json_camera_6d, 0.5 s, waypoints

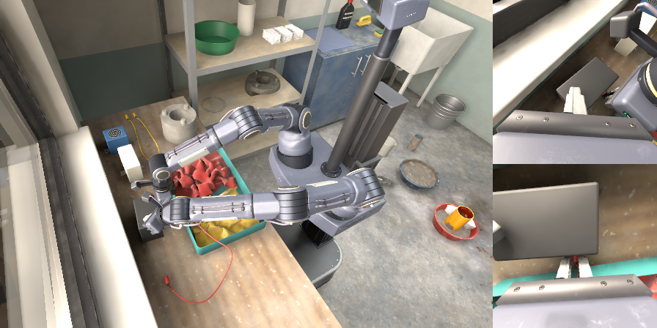R -313 161 1151, -15 68 72, -38 -71 59, 13. L -337 189 1037, -67 24 70, 42 -65 63, 0. Base. Camera 1042, 8 -66 -75
{"right": {"position": [-0.313, 0.161, 1.151], "rotation": [-0.914, 0.184, -0.362, -0.378, -0.710, 0.594], "gripper": 0.013}, "left": {"position": [-0.337, 0.189, 1.037], "rotation": [-0.607, -0.720, -0.336, 0.423, -0.651, 0.630], "gripper": 0.000}, "base": [0.000, 0.000, 0.000]}

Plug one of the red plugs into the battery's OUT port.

{"right": {"position": [-0.325, 0.164, 1.147], "rotation": [-0.912, 0.179, -0.368, -0.379, -0.710, 0.594], "gripper": 0.000}, "left": {"position": [-0.338, 0.193, 1.042], "rotation": [-0.613, -0.718, -0.330, 0.425, -0.652, 0.629], "gripper": 0.000}, "base": [0.000, 0.000, 0.000]}
